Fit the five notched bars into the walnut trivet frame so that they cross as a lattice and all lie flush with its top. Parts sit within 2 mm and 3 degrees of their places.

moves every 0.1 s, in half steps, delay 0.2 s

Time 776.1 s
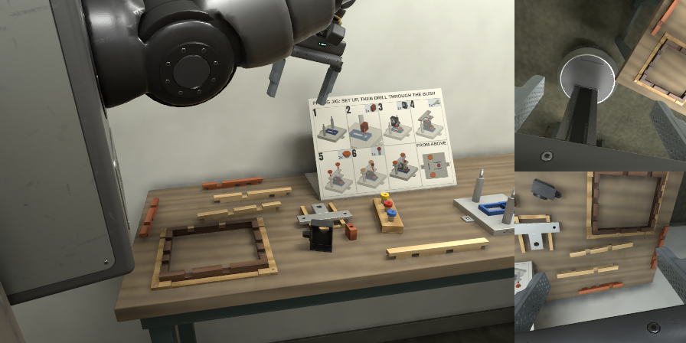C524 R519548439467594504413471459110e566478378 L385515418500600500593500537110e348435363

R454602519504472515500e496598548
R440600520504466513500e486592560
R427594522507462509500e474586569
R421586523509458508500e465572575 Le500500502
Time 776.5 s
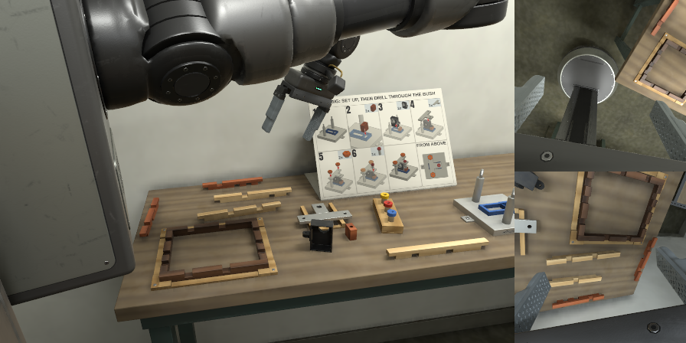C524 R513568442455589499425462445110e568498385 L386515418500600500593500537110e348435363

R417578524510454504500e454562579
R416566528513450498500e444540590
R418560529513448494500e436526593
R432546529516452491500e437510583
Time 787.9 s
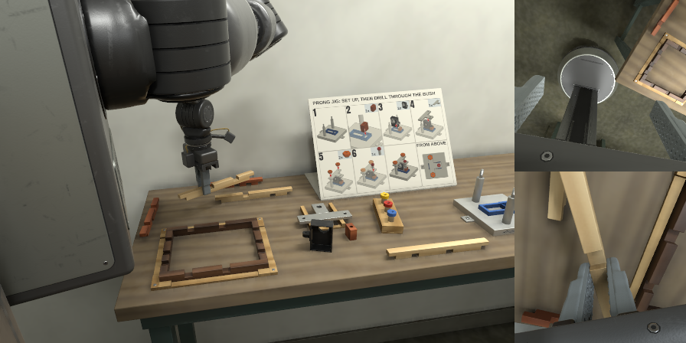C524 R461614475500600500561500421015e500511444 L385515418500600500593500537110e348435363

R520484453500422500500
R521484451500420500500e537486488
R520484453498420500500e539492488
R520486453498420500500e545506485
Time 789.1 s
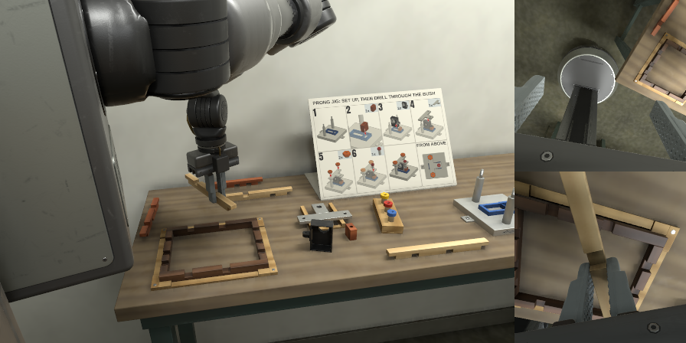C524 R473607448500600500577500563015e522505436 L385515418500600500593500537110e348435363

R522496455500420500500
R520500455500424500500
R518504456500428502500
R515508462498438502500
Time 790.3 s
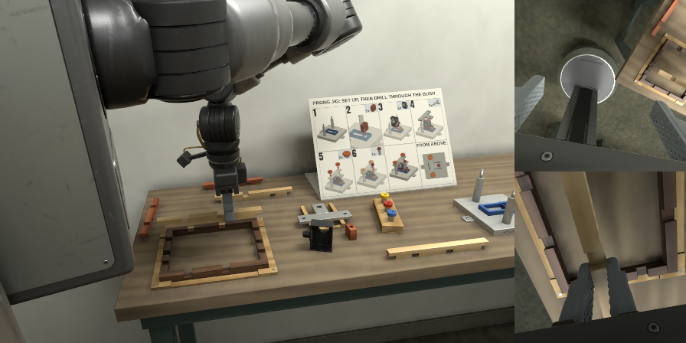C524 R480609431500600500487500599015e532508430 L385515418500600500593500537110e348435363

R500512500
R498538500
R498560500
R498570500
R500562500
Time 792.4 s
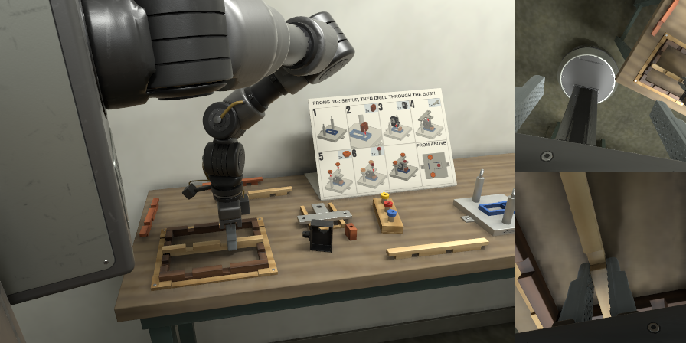C524 R480628431499600500487500599015e529521431 L385515418500600500593500537110e348435363

R494504497
R494504499
hold
R500504500
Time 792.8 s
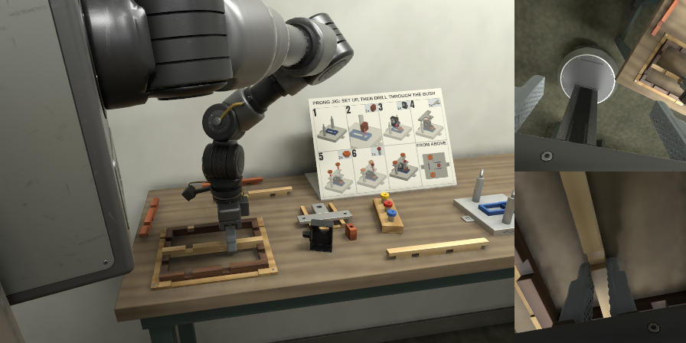C524 R480629431499600500488500599015e529521431 L385515418500600500593500537110e348435363

R502508500
R502510500
R500510500
R500508500
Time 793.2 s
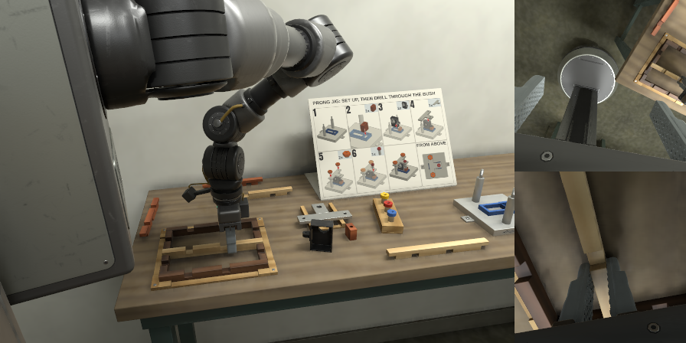C524 R480630431499600500487500599015e529522431 L385515418500600500593500537110e348435363

hold
hold
hold
R500500500
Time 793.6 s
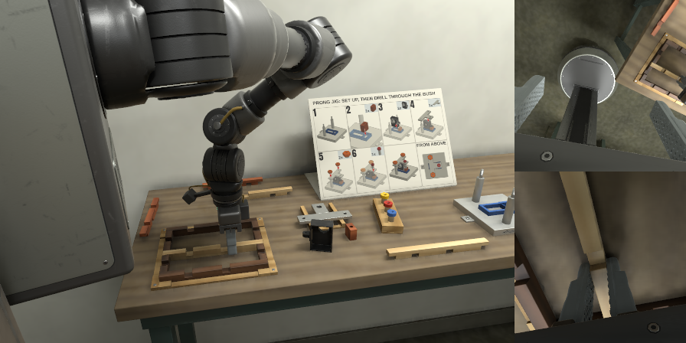C524 R480631431500600500487500599015e528523431 L385515418500600500593500537110e348435363

hold
hold
hold
R500500500500500500519
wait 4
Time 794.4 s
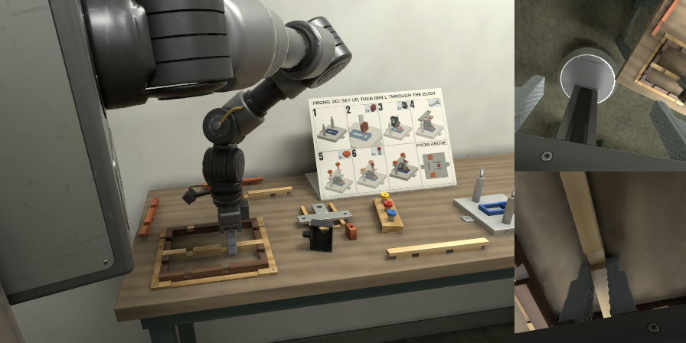C524 R480631431500600500487500599015e528523431 L385515418500600500593500537110e348435363

hold
R500476500
R498450502500502500500
R482424513500514500500
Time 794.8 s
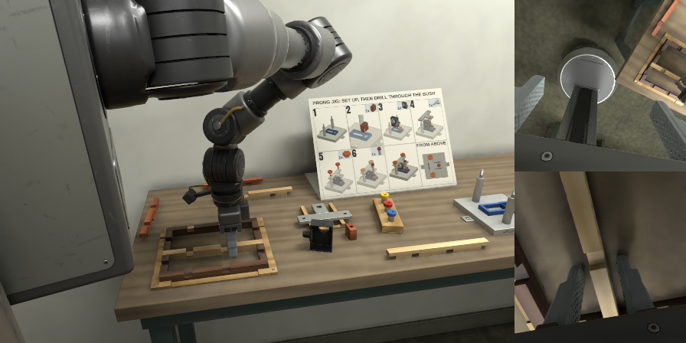C524 R480631431500600500487500599034e528523431 L385515418500600500593500537110e348435363

R463416528500530500500
R437428546500550500500
R417446561498566500500
R403462569498576498500e403476546
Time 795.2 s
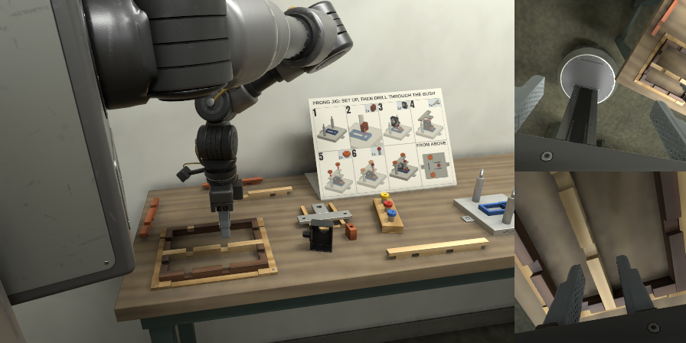C524 R476617434499600501500499600034e529516432 L386515418500600500593500537110e348435363

R400470572498578498500
R398474572500578498500
R401478570502580500500
R403482569502578500500
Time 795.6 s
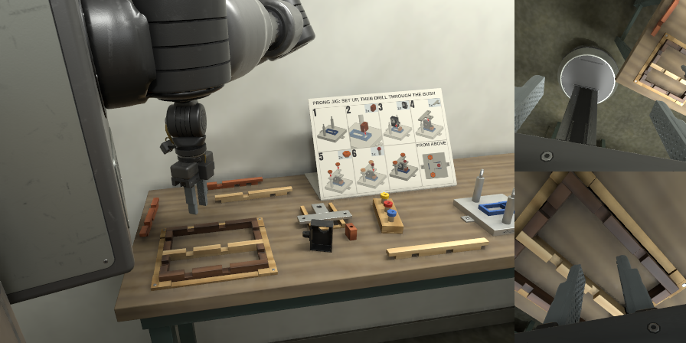C524 R461611446500600500541500591034e513511440 L385515418500600500593500537110e348435363

R401484570502580500500
R403490569500576500500
R408494565500574500500
R419502557502564500500
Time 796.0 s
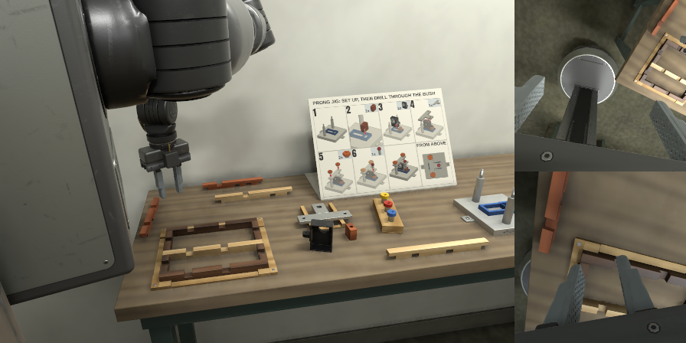C524 R440607461500600500585500553034e494512445 L385515418500600500593500537110e348435363

R433506547502552500500
R454512535502538500500
R467512525502528500500
R484510511
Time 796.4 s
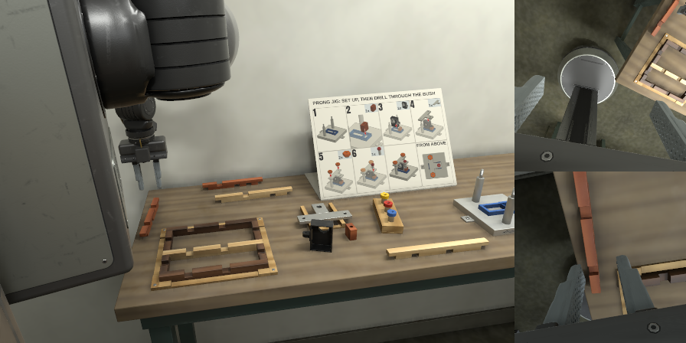C524 R426607471500600500598500519034e476515446 L385515418500600500593500537110e348435363

hold
R500500502500500500500
hold
hold
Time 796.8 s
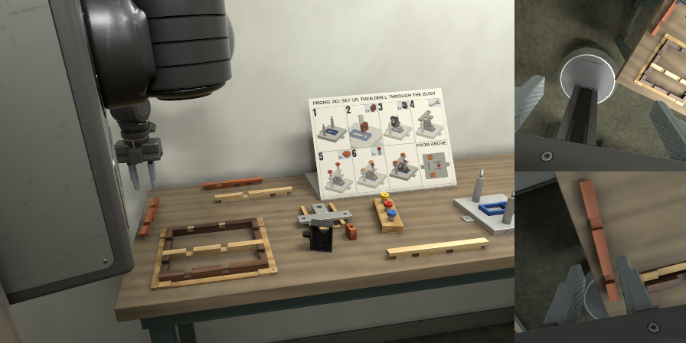C524 R422609474500600500600500506034e470517445 L385515418500600500593500537110e348435363

hold
R500522500
R500546500
R500572498
R500580498502500500500
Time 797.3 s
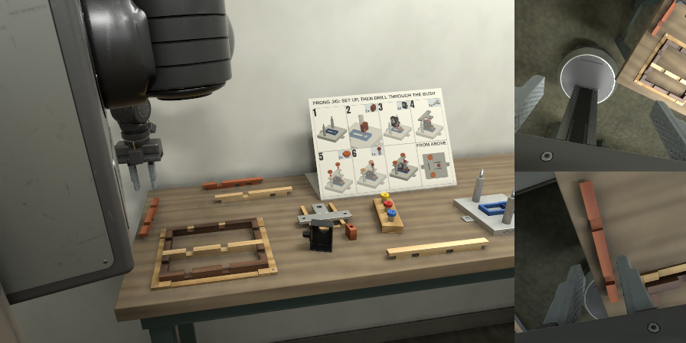C524 R422611474500600500600500506034e469517445 L385515418500600500593500537110e348435363

R500578498
R500564498
R500546500
R500532500
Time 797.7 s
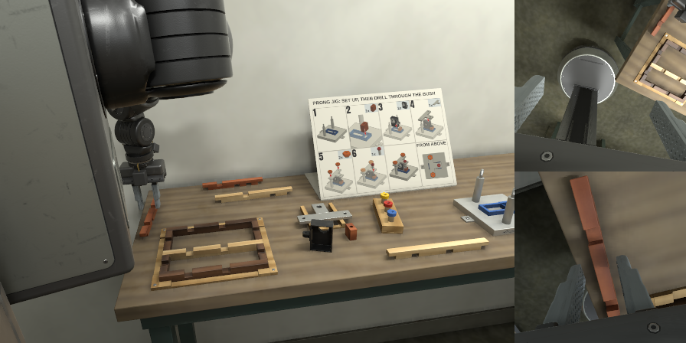C524 R422625474500600500600500506034e466526443 L385515418500600500593500537110e348435363

R498518500
hold
hold
hold
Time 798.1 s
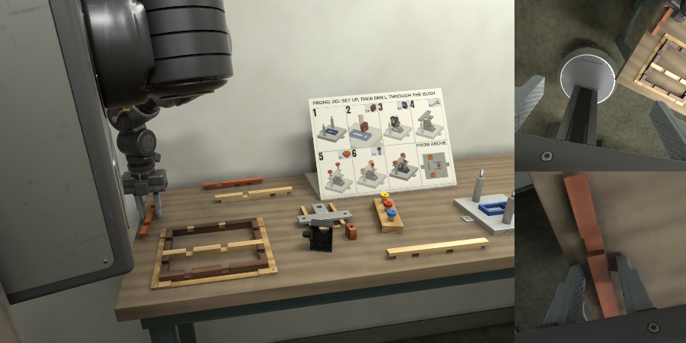C524 R422631474500600501600500506034e464531442 L385515418500600500593500537110e348435363

R500498500500500500466
hold
hold
hold
hold
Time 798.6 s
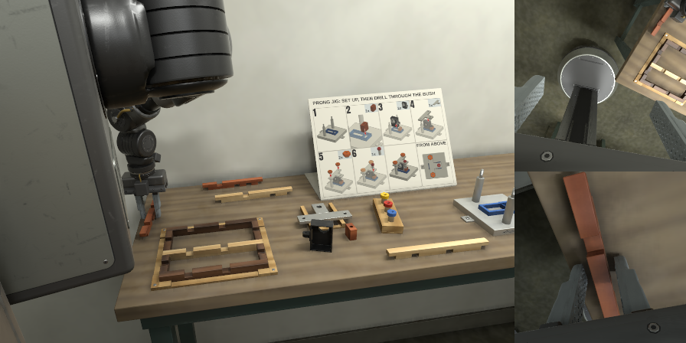C524 R422631474500600501600500506030e464531442 L385515418500600500593500537110e348435363

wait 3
R500476500
R502450498e516460513
R515426484
R531424463500498500500
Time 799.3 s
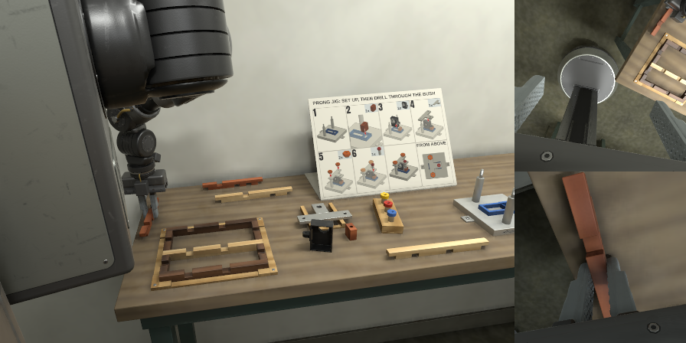C524 R422630474500600500600500506015e464531442 L385515418500600500593500537110e348435363

R553440438
R568464422498496500500
R578484410498496500500
R576492409498494500500
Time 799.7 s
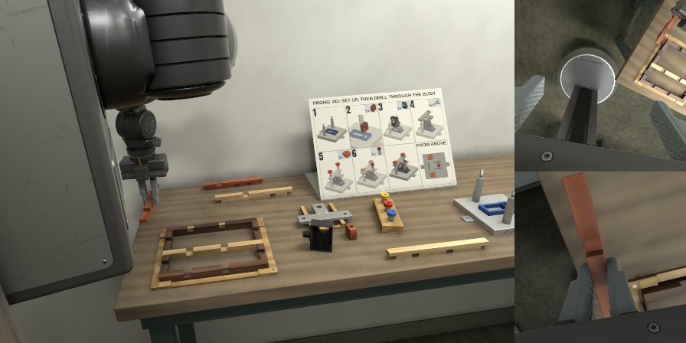C524 R426617468500600502600500507015e476521445 L385515418500600500593500537110e348435363

R576498409
R576502409498496500500e577500487
R574510413498496500500
R566518420498496500500
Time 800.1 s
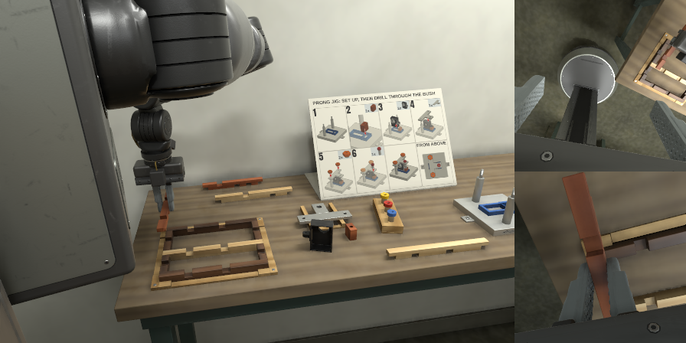C524 R441615451500600501600500510015e495520444 L385515418500600500593500537110e348435363

R551532440
R533542461498498500500
R516542480
R505534493
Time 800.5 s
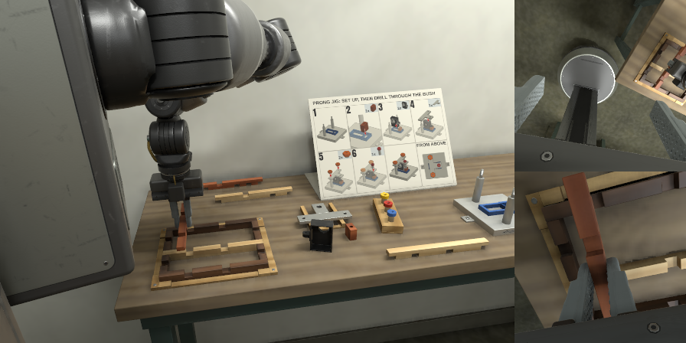C524 R453618436500600501599500512015e508522441 L385515418500600500593500537110e348435363

R500520498
hold
hold
hold
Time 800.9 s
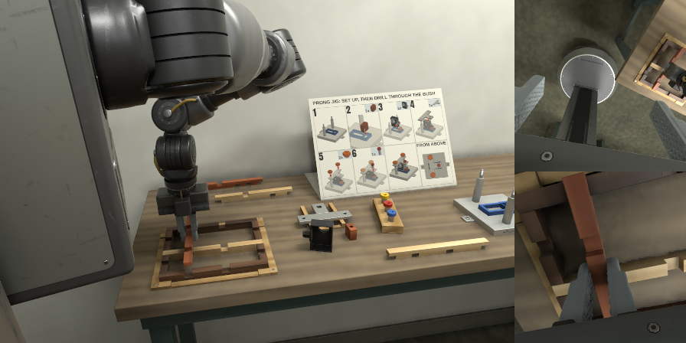C524 R455624434500600500599500513015e509527439 L385515418500600500593500537110e348435363

hold
R498502500
R498506500
R498510498
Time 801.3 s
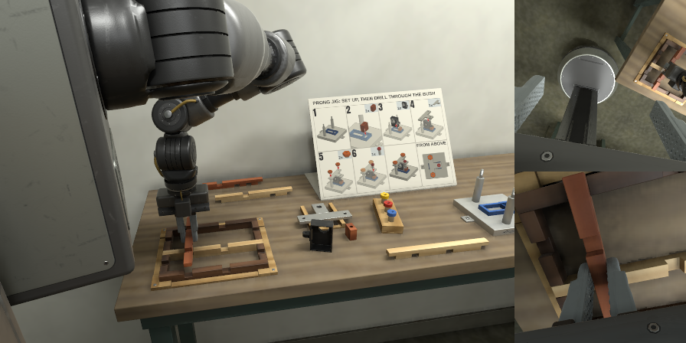C524 R455625434500600500599500513015e509527439 L385515418500600500593500537110e348435363

R500512498502500500500
R500512500
R500512502
R499510504
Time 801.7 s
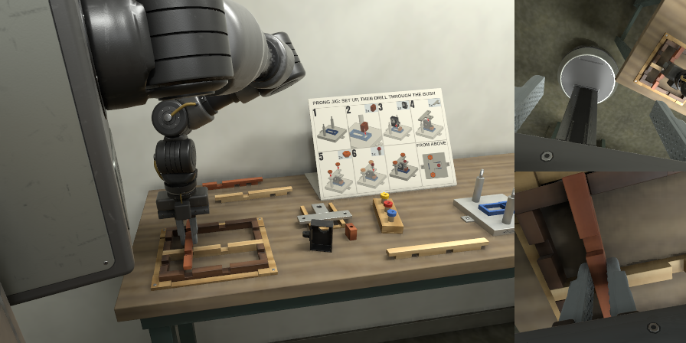C524 R455627434500600501599500513015e508528439 L385515418500600500593500537110e348435363

R500508502
R500504500
R501502494
R501502494
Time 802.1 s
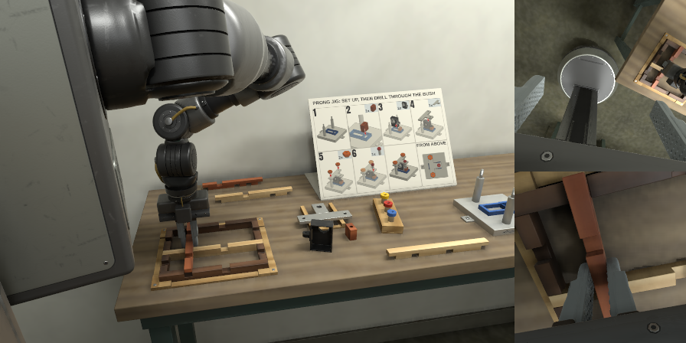C524 R455628434500600501599500513015e508530439 L385515418500600500593500537110e348435363

R501504494
R500504500
R500508500
R500512502
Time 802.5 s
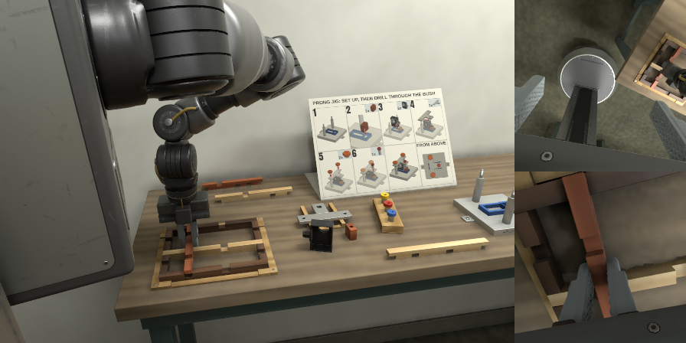C524 R455629434500600501599500513015e508530439 L385515418500600500593500537110e348435363

R500512502
R500508502
hold
hold
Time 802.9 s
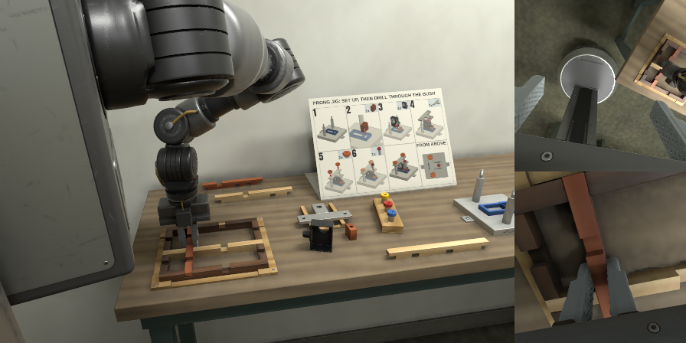C524 R455631434500600501599500513015e508531439 L385515418500600500593500537110e348435363

R500502500500500500519
hold
hold
hold
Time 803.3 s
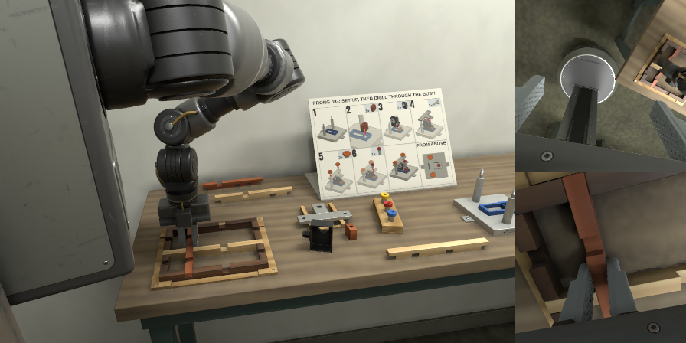C524 R455631434500600501599500513015e508531439 L385515418500600500593500537110e348435363

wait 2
R500474500
R502448502500502500500
R509424520500514500500
R520420540500528500500e526438502
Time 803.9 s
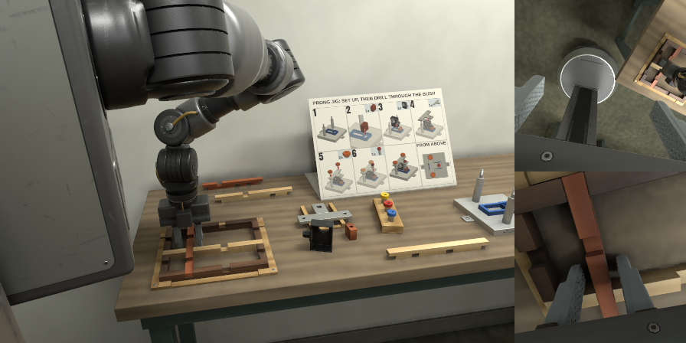C524 R455630434500600501599500513034e508531439 L385515418500600500593500537110e348435363

R533428568500548500500
R546446587498562500500
R554462598498570500500
R556470603500574500500
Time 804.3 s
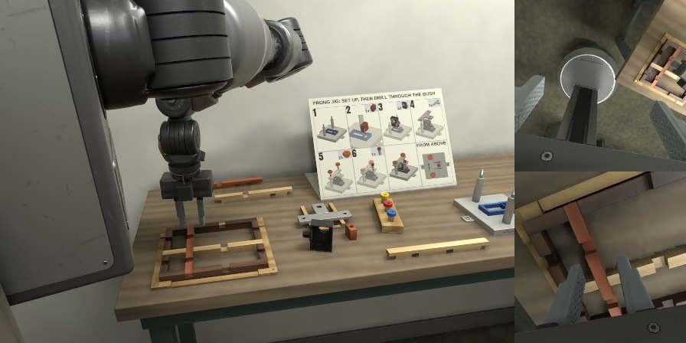C524 R458616441500600501600501496034e513520439 L385515418500600500593500537110e348435363

R553474604500574500500
R553478604500574498500
R553480604500574498500
R553484604500574498500
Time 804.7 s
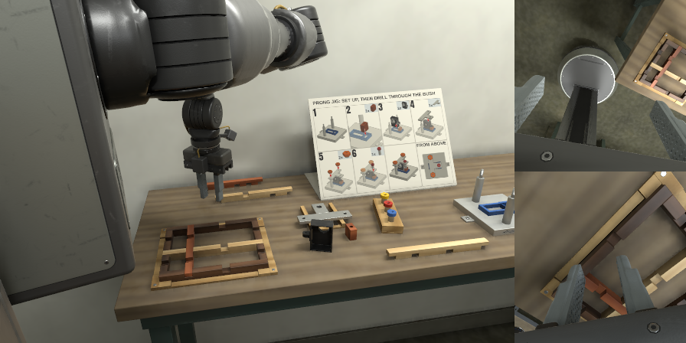C524 R468610457500600500590501456034e520516437 L385515418500600500593500537110e348435363

R552490602500572500500e472486511
R550494598502568500500e462488518
R542500584502560498500e454496519
R537506571502550498500
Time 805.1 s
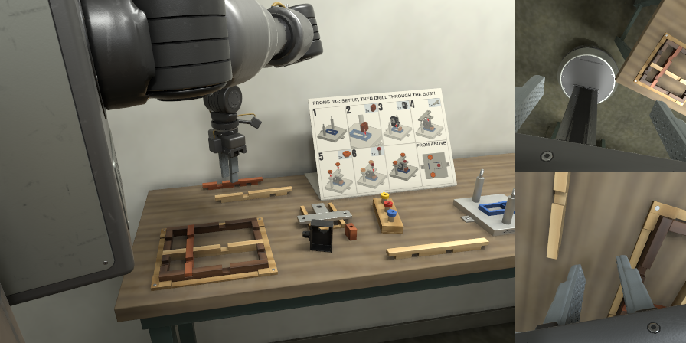C524 R478607477500600499558499419034e517515438 L385515418500600500593500537110e348435363

R526510551502536498500
R518512536502524498500
R509510518500514498500
hold
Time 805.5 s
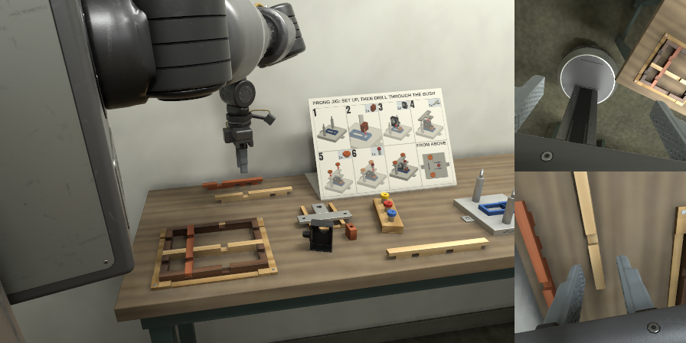C524 R487607494500600500521500402034e508515441 L385515418500600500593500537110e348435363

hold
hold
hold
R506522501
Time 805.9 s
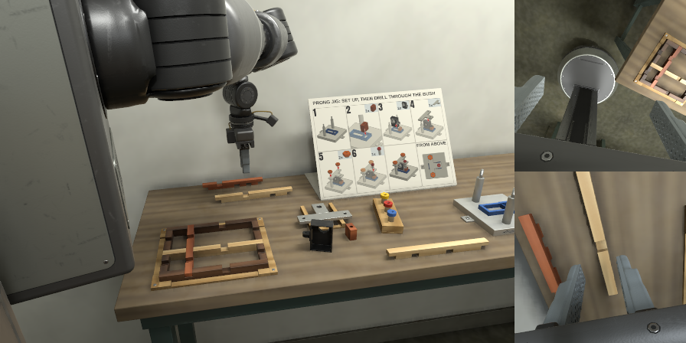C524 R488608496500600500515500401034e505517442 L385515418500600500593500537110e348435363

R512546502
R520572503
R522580504502500500500
R520578503
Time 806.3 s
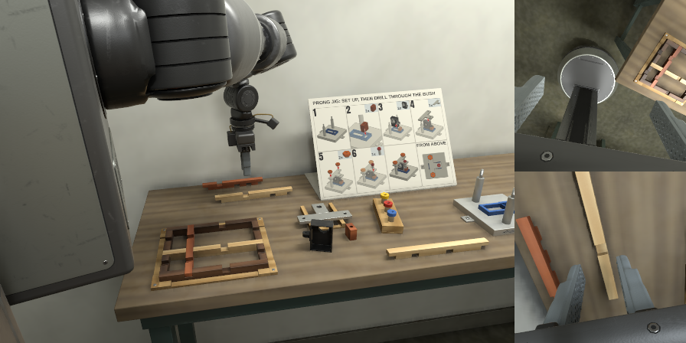C524 R489612496500600500515500401034e504519442 L385515418500600500593500537110e348435363

R514566502
R508546501
R502532500
R500518500
